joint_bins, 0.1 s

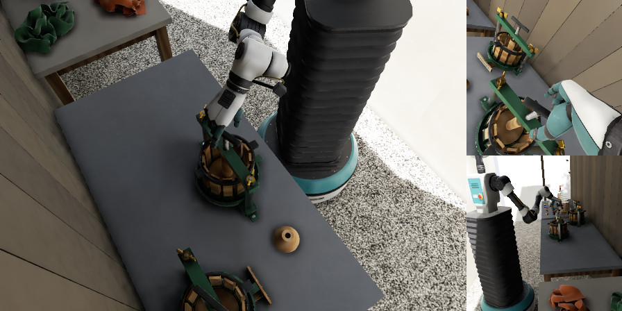R joints 9 29 115 0 -94 45, 449 -423 286, 5 -6 -100, 74 -66 8, 53, tips 15 0 125, 15 93 126, 7 43 74, -10 41 64, -22 40 58. Torso joints 459. Base. Camera 970 -412 1104, -48 1 -87, 3 100 -1

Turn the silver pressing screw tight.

127 129 130 130 127 130 141 128 128 128 128 128 128 128 128 128 128 128 128 128 128 128 128 128 128 128
